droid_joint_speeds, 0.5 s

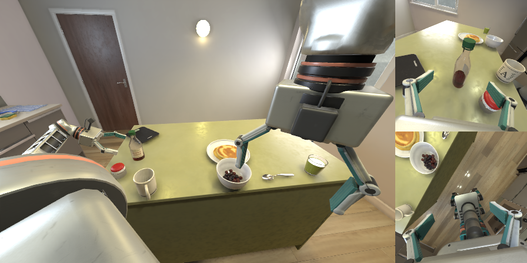R joints 124 7 -84 100 -92 115 -122, 341 32 336, 0 0 -100, 0 -100 0, 144. L joints -31 64 56 55 -100 121 -131, 341 764 113, 66 -59 -47, -67 -74 0, 140. Torso joints 332. Camera 112 55 545, 69 52 -50, 60 -80 0

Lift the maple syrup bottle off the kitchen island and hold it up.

[0.00, 0.00, 0.00, 0.00, 0.00, 0.00, 0.00, 0.00, 0.25, -0.17, -0.21, 0.31, -0.01, -0.29, 0.33, 0.03, 0.000]
